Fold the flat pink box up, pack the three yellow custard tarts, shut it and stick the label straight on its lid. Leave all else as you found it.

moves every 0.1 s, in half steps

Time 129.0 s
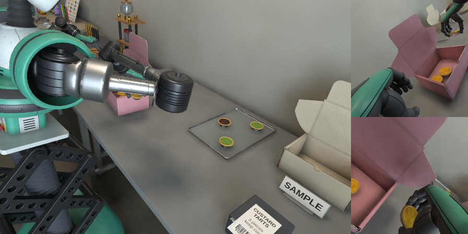C532 R460614476502600499579499561044t514513624i521570625m504574626r487570621l472568609e500571401 L401604550529595488404529499040t514481624i521426625m504426625r487425621l472424609e319612507

R439488589495486491500e469496625
R449492600494484490500e460492618
R452494602494484490500e454490608
R461506590495486491500e456494586
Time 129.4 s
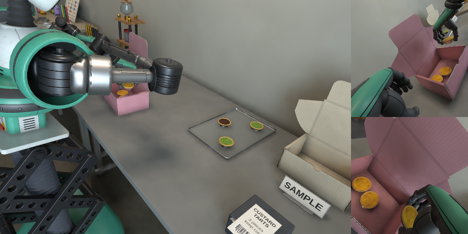C532 R450612495509599495572497569044t514513624i521570625m504574626r487570621l472568609e493570425 L401603550529595489404529499040t514481624i521426625m504426625r487425621l472424609e319612507

R476530568498488492500
R496560540
R512584516501496497500
R521594499e503534482
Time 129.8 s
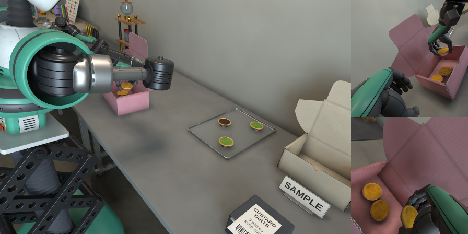C532 R447620505513599494568495573044t514513624i521570625m504574626r487570621l472568609e488573432 L401604551529595488404529499040t514481624i521426625m504426625r487425621l472424609e319612507

R520590495e503532482
R516574495e501526486
R507558496
R502538499
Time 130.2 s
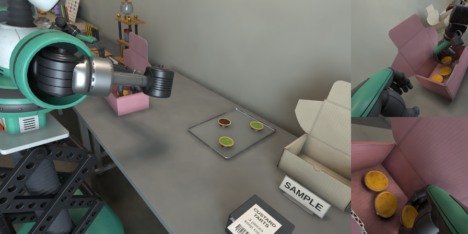C532 R451638504514599494568495573044t514513624i521570625m504574626r487570621l472568609e488579429 L401603550529595489404529499040t514481624i521426625m504426625r487425621l472424609e319612507

R499526498
R500514500
hold
hold
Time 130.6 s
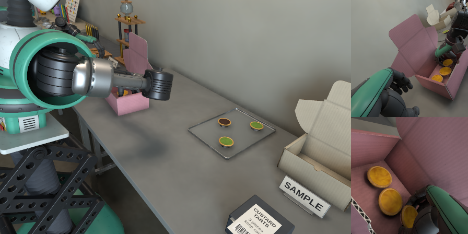C532 R450642504514599495568495573044t514513624i521570625m504574626r487570621l472568609e488581428 L401603550529595488404529499040t514481624i521426625m504426625r487425621l472424609e319612507

hold
Rt500503500i500498500m500499500 L498500513500498500500
R500496500t500499500i500500501m500499500r500499500 L499500529500494500500
Ri500501500m500501500r500501500l500501500 L498498555500490500500
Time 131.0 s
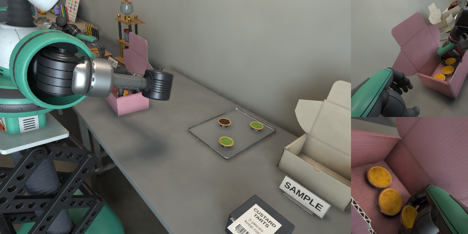C532 R450641504514599495568495573045t514512624i521571626m504574626r487570621l472568609e488580428 L401603554529595489404529497040t514481624i521426625m504426625r487425621l472424609e319612508

R500494500t500499500i500502500m500502500r500502500l500502500 L498498577500486500500
Rt500498500i500503499m500503500r500503500l500503500 L495500592500484500500
R500494500t500497500i500503500m500503500r500504500l500504500 L496500596500484500500
R499484498t500493500i500512500m500509500r500513500l501510500 L498500595501484502500
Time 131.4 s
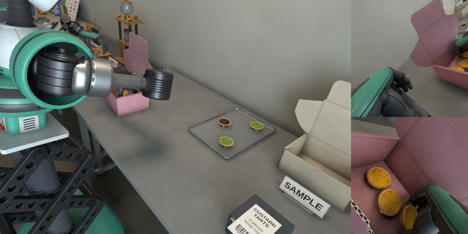C532 R450640504514599495568495573052t514509624i521574625m504578626r487574621l472573609e488580428 L400603573530595491405529487040t514481624i521426625m504426625r487425621l472424609e322607515

R497468499498500501500t500489500i500517500m500514499r500516501l500521499 L498500588501484502500
R495442496497500502500i500516500m500513499r500516500l500520498 L497500568502486499500
R492422495496500505500t501496500e508466505 L497498544502490499500
R492410491499502503500t501500500l500503499e509460504 L498498520
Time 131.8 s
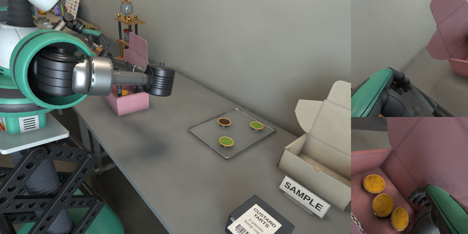C532 R449628503512599493568497573077t515500624i521592626m504592625r487592621l473594607e489576429 L399604585530595494406528479040t514481624i521426625m504426625r487425621l472424609e325603521

R491410489503502501500e508462505 L500498507
R490422483511502495500e507470500
R490434480520504490500
R488446477527504486500
